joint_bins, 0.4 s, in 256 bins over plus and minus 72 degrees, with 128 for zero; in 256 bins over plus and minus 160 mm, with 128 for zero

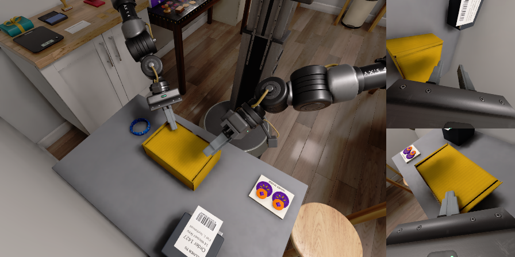R joints 72 24 -117 83 -3 -9 -99, 604 -37 81, 40 65 -65, 85 -53 0, 0. L joints 65 38 -93 98 -13 -37 13, 659 143 168, 73 -36 -58, 61 -3 79, 35. Torso joints 843. Base. Camera 895 260 640, -47 -34 -82, -57 82 -2

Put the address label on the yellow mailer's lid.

135 128 130 119 122 141 132 0 110 120 121 92 182 151 97 82 129 128 128 128
